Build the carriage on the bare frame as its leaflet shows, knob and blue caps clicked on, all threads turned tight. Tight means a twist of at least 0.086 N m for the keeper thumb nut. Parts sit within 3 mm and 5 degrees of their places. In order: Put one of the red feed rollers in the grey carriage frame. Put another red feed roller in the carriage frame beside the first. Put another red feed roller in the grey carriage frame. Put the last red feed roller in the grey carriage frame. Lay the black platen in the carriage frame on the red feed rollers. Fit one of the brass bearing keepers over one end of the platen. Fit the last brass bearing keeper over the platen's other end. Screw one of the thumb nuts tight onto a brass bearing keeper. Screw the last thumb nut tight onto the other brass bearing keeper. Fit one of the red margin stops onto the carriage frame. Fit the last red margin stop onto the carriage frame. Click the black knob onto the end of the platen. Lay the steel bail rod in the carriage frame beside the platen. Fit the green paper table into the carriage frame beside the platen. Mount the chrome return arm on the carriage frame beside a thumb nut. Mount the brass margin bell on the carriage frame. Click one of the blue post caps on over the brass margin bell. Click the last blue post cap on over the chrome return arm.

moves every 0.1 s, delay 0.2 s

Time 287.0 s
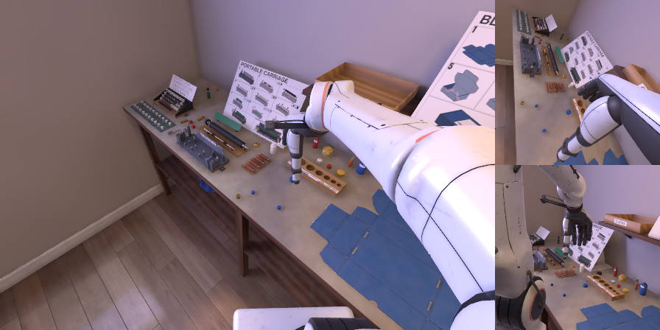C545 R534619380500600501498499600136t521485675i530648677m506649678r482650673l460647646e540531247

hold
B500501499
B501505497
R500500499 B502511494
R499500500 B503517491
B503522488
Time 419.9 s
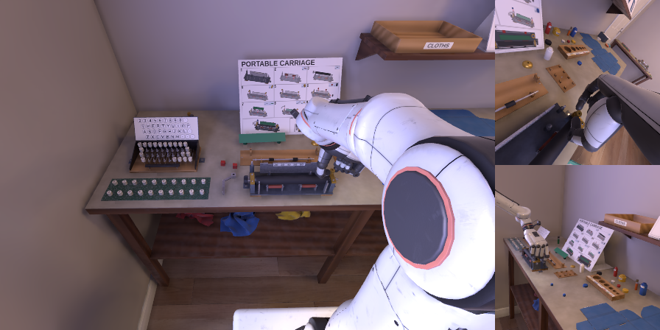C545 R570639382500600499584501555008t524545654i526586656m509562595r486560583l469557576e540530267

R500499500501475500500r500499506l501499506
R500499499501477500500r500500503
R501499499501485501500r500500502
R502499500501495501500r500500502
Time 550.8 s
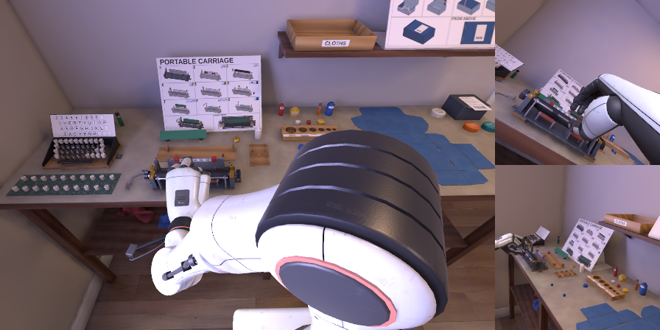C545 R456631368495561579495421561022t521545676i534587678m509588678r486556588l469556581e519533271

R502496502499500500500t500499500i500502500m500501500r499501502
R508484511495500499500
R515473522491500499500r500501502l500500501
R524477532486500500500
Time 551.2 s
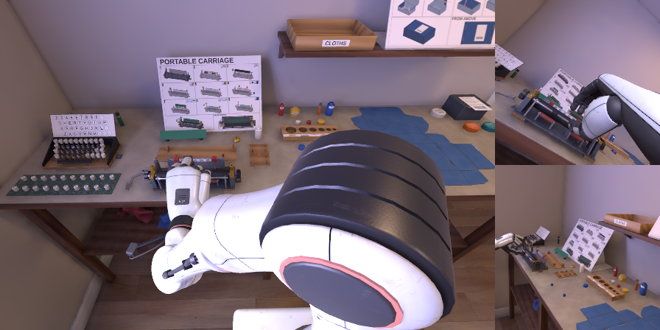C545 R457630369496563578495422562023t521544676i534588678m509589678r486556592l470556584e519533271

R529486540482500499500
R531492544481500499500
R532493545481500499500
R528494538484500500500
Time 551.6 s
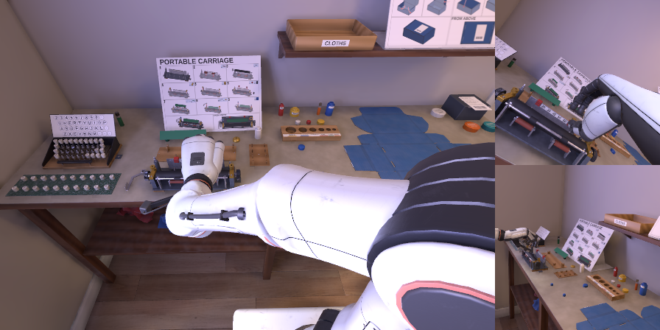C545 R468623386497581559493441581025t521544676i534589678m509589678r486557594l470556585e537530264

R523494531487500500500
R520495527489501499500
R517496524491501499500
R516496522492500499500
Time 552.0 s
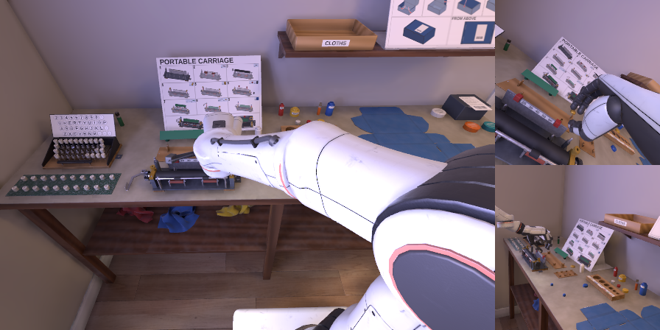C545 R478622399498591541493459591025t521544676i534589678m509589678r486557594l470556585e537530265

R516497521492500499500
R516496522491500499500
R516497522491500500500
R517497524491500500500
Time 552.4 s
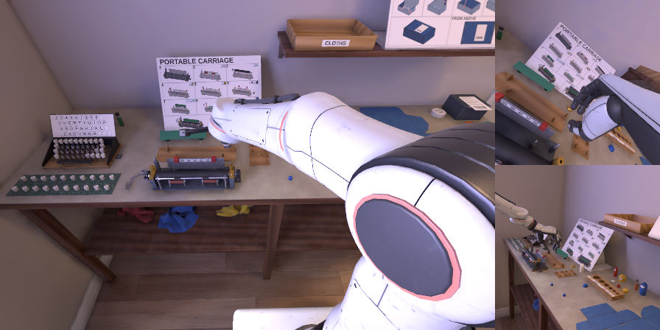C545 R485622408499596528493472596025t521544676i534589678m509589678r486557594l470556585e535531271

R518498525490500499500
R521497530488500499500
R523497533486500499500
R517498524490500500500
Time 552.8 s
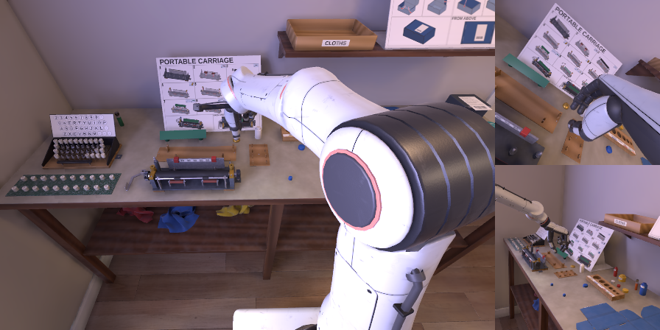C545 R492621418500599512492488599025t521544676i534589678m509589678r486557594l470556585e532533282

R507499509
hold
R501498498501500499500
R501499499
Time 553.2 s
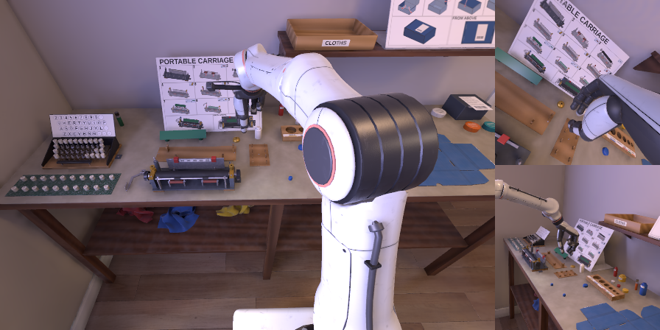C545 R497621426500600499492501600025t521544676i534589678m509589678r486557594l470556585e531538296

hold
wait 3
R500498498
hold
hold
